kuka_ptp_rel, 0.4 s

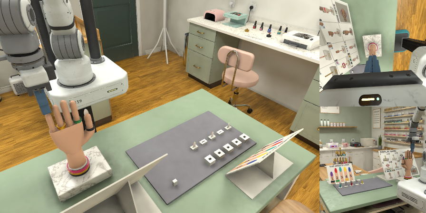R joints 26 9 117 0 54 65, 441 -183 1151, 0 0 -100, -100 1 0, 1. Torso joints 601. Base. Camera 975 -214 1478, -66 48 -58, 59 81 0

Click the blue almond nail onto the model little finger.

PTP_REL {A1 -0.01, A2 -0.26, A3 -0.32, A4 0.00, A5 0.71, A6 0.01}
GRIP(11.5)
